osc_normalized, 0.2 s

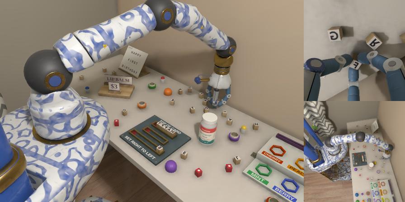R 563 -344 756, 0 0 -100, 100 -1 0, 13, tips 0 -13 145, 14 7 146, -14 6 146. Base. Camera -340 -463 1361, 75 34 -56, 42 -91 0

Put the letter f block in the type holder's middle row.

[0.000, 0.000, 0.000, 0.000, 0.000, 0.000, 1.00, 0.000, 0.000, 0.000, 0.000, 0.000, 0.000, 0.000, 0.000, 0.000, 0.000, 0.000, 0.000]
